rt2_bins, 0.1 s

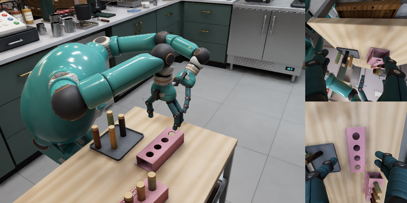R 473 -307 984, 0 1 -100, 87 -49 -1, 92, tips 0 -56 145, 12 54 147, -12 54 147. L 485 -102 935, -52 -53 -67, 81 -57 -17, 126, tips 0 75 145, 12 -74 147, -12 -74 147. Base. Camera 545 -1026 1491, -13 85 -52, 99 13 -3

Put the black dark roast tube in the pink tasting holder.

0 128 128 128 128 128 128 68 128 128 128 128 128 128 128 128 128 128 128 128 128 128 128 0 128 128 128 128 128 128 128 128 128 115 134 128
